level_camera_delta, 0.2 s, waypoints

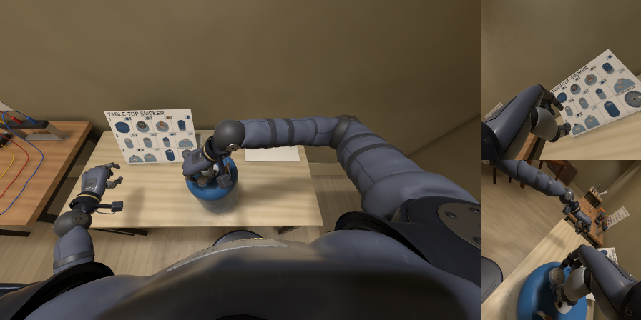R -125 484 206, 1 100 0, -100 1 -9, 17, tips 17 25 124, 14 69 126, 6 45 63, -10 43 56, -22 42 51. L -471 562 265, -10 82 57, 14 58 -81, 17, tips 16 -25 124, 15 -69 125, 7 -44 74, -10 -40 65, -21 -40 59. Base. Head -10 60. Camera 823, 0 87 50, 100 0 0

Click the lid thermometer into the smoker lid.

R500500500500500500485t501521494i503478494m500500500r500500500l501500500 L500500500500500500499t500501500i500500500m500500500r500500500l500500500 B500500500 E501499
